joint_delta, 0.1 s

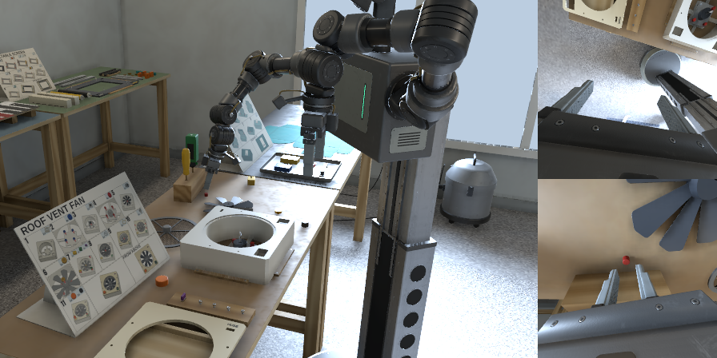R joints 60 75 -105 97 -34 -22 125, 402 -562 51, 25 -10 -96, 35 94 -1, 30. L joints 142 46 -121 130 -75 32 -49, 398 316 456, 0 0 -100, -61 -79 0, 110. Torso joints 929. Base. Camera 930 1347 878, -35 -86 -38, -93 37 3

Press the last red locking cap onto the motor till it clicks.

R492481474472536507494500 B500500500
